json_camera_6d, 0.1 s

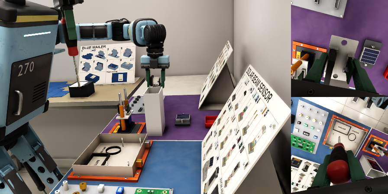R -197 -165 734, 11 95 28, -40 -22 89, 29. L 43 -50 1146, 3 95 30, 98 3 -19, 47. Base. Camera 428, -9 -96 -28
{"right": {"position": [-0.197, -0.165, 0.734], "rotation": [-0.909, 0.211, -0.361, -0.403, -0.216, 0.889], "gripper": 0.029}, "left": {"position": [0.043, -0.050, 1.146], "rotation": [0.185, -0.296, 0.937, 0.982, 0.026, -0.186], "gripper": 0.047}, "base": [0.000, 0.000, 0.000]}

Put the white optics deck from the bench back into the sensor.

{"right": {"position": [-0.197, -0.165, 0.734], "rotation": [-0.909, 0.211, -0.361, -0.403, -0.216, 0.889], "gripper": 0.000}, "left": {"position": [0.027, -0.094, 1.126], "rotation": [0.186, -0.292, 0.938, 0.983, 0.059, -0.176], "gripper": 0.042}, "base": [0.000, 0.000, 0.000]}
